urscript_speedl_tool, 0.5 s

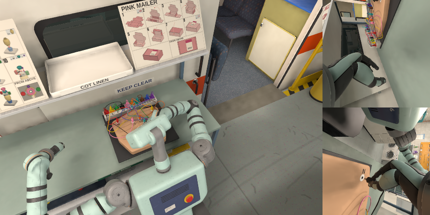R -162 1006 613, -57 77 30, -39 7 -92, 2, tips 14 29 105, 15 49 106, 6 38 52. L -533 917 515, -53 73 43, -64 0 -77, 16, tips 13 -19 105, 13 -59 105, 5 -36 62. Base. Camera 1096, -1 76 65, 100 2 0

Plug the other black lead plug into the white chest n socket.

speedl(in_tool([0.011, 0.000, 0.012, 0.00, 0.00, 0.00]), a=5) # right
rq_move(255) # right
set_thumb([0.000, 0.000, 0.000]) # right
set_index([0.000, 0.000, 0.000]) # right
set_middle([0.000, 0.000, 0.000]) # right
speedl(in_tool([0.000, 0.000, 0.000, 0.00, 0.00, 0.00]), a=5) # left
rq_move(203) # left
set_thumb([0.000, 0.000, 0.000]) # left
set_index([0.000, 0.000, 0.000]) # left
set_middle([0.000, 0.000, 0.000]) # left
set_base([0.000, 0.000, 0.000])
